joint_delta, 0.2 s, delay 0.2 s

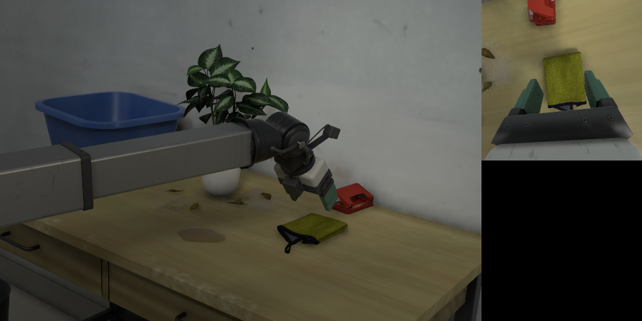R joints 60 92 242 284 10 -56 163, 541 -1009 83, 42 -44 -80, -72 -69 0, 72. Camera -747 -693 539, 95 -12 -28, -11 -99 4

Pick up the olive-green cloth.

R497473509508505526493500
